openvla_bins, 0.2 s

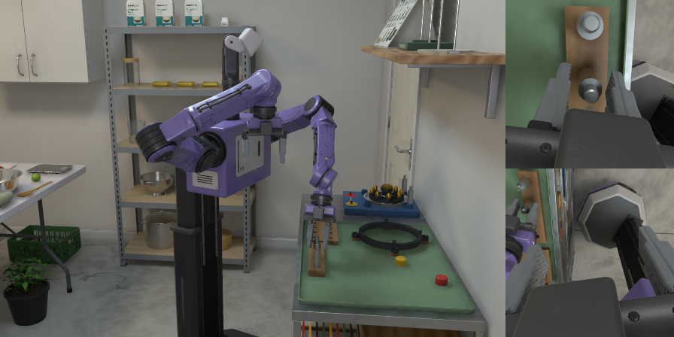R 33 -27 1476, 0 97 25, -99 3 -11, 94. L 200 236 1588, -10 99 -8, -96 -8 28, 38. Base. Camera 705, 0 -97 -25

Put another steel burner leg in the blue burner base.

128 128 128 128 128 128 255 128 128 128 128 128 128 102 128 128 128
